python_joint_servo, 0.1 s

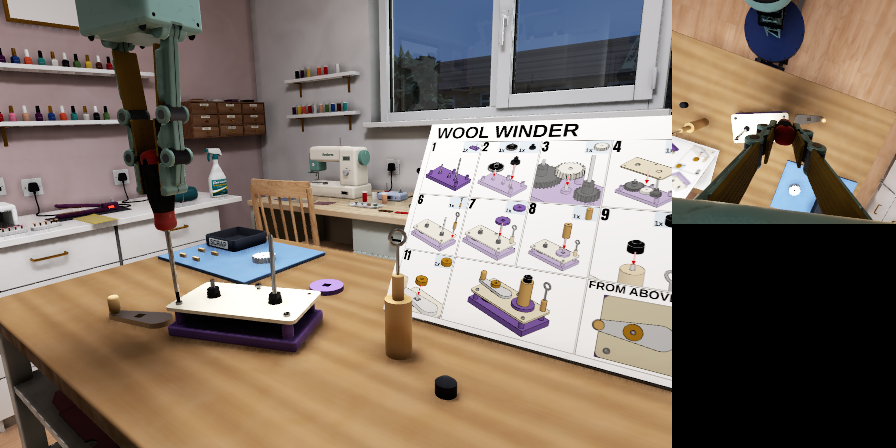R joints -17 21 126 0 33 -165, 570 169 220, 0 0 -100, -3 100 0, 31. Torso joints 160. Base. Camera 208 -296 270, 84 49 -22, 50 -87 -4
arm.servo_j([-0.301, 0.365, 2.205, 0.008, 0.570, -2.873])
arm.gripper.move(0.031)
torso.move(0.160)
base.move(0.000, 0.000, 0.000)

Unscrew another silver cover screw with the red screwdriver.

arm.servo_j([-0.303, 0.364, 2.204, 0.007, 0.571, -2.521])
arm.gripper.move(0.000)
